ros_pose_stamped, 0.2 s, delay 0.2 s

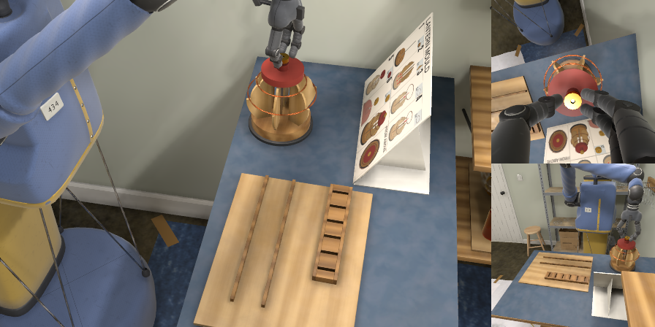R 640 283 243, 0 0 -100, 23 97 0, 31, tips 0 -30 177, 15 23 178, -15 24 178. Base. Camera 962 -1165 1353, -20 67 -71, 96 27 -1
pose: {position: {x: 0.6401, y: 0.2828, z: 0.2427}, orientation: {x: -0.114, y: -0.993, z: 0.000, w: 0.001}}
gripper: {position: 0.0309}
thumb: {thumb_x: 0.0000, thumb_y: -0.0299, thumb_z: 0.1771}
index: {index_x: 0.0152, index_y: 0.0229, index_z: 0.1780}
middle: {middle_x: -0.0152, middle_y: 0.0242, middle_z: 0.1784}
base: {forward: 0.0000, left: 0.0000, turn_left: 0.000}

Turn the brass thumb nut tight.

pose: {position: {x: 0.6397, y: 0.2830, z: 0.2439}, orientation: {x: 0.269, y: -0.963, z: -0.003, w: 0.006}}
gripper: {position: 0.0314}
thumb: {thumb_x: 0.0000, thumb_y: -0.0276, thumb_z: 0.1771}
index: {index_x: 0.0152, index_y: 0.0260, index_z: 0.1780}
middle: {middle_x: -0.0152, middle_y: 0.0269, middle_z: 0.1784}
